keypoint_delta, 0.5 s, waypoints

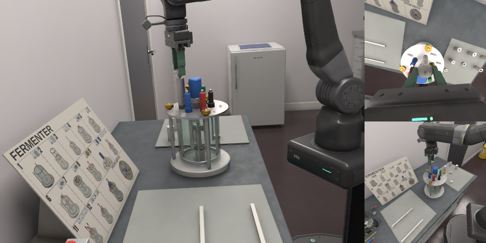R -23 188 1036, 0 100 0, -30 0 95, 38. Base. Camera 512, -3 32 95, 100 8 0

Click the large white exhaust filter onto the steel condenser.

R501513501488501535511501463 B500500500
